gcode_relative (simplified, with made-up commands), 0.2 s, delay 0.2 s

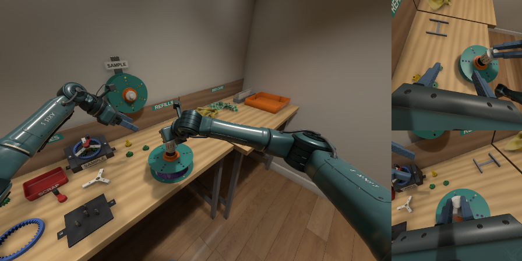R 607 25 991, 69 34 -64, 45 -89 0, 19. L 667 179 1026, 33 -60 -73, -88 -48 0, 76. Base. Camera 118 -13 1321, 84 -12 -54, -14 -99 0

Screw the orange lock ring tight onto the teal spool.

T1 G91 G1 X-0.1 Y0.2 Z-0.3 A0.1 B0.0 C0.2 S0.0
T2 G91 G1 X-0.1 Y0.0 Z-0.1 A-0.3 B-0.2 C0.3 S75.7
